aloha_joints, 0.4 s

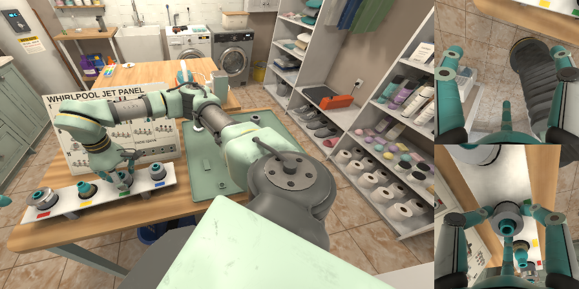R joints 79 38 -77 104 -138 121 113, 492 -182 87, 0 0 -100, -1 100 0, 51, tips 0 -33 146, 30 16 147, -26 20 147. L joints 110 25 -91 95 -111 118 -58, 483 88 261, 0 0 -100, 0 -100 0, 142, tips 0 82 147, 71 -41 147, -71 -41 147. Torso joints 380. Base. Head -59 45. Camera 69 -71 557, 36 -61 -71, -86 -51 0
[1.921, 0.429, -1.584, 1.666, -1.936, 2.057, -1.012, 1.00, 0.000, 0.082, 0.147, 0.071, -0.041, 0.147, -0.071, -0.041, 0.147, 1.381, 0.660, -1.352, 1.814, -2.416, 2.107, 1.967, 0.36, 0.000, -0.033, 0.146, 0.030, 0.016, 0.147, -0.026, 0.020, 0.147, 0.380, 0.000, 0.000, 0.000, -1.034, 0.785]

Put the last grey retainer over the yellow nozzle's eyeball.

[1.921, 0.430, -1.583, 1.667, -1.936, 2.058, -1.011, 1.00, 0.000, 0.082, 0.147, 0.071, -0.041, 0.147, -0.071, -0.041, 0.147, 1.448, 0.675, -1.346, 1.827, -2.381, 2.159, 1.945, 0.44, 0.000, -0.039, 0.146, 0.034, 0.020, 0.147, -0.033, 0.021, 0.147, 0.380, 0.000, 0.000, 0.000, -1.033, 0.785]
